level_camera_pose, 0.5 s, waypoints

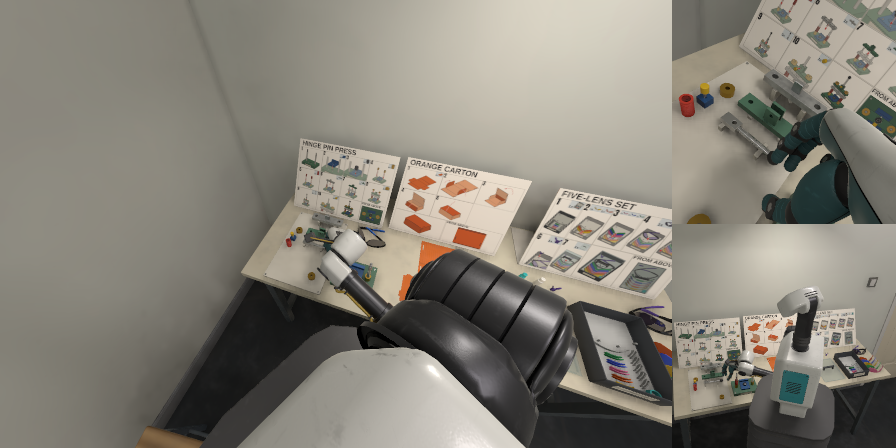R -31 662 419, -29 96 0, 6 2 100, 30, tips 15 24 125, 24 69 126, 6 69 126, -10 40 66, -22 39 60. Base. Head -41 51. Camera 763, 0 78 63, 100 0 0
R492665355471596500506502600030t500500500i500500500m500500500r500500500l500500500 B500500500 E500500

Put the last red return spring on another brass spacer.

R462670374477596486450500586033t500498500i500501500m500501500l501501499
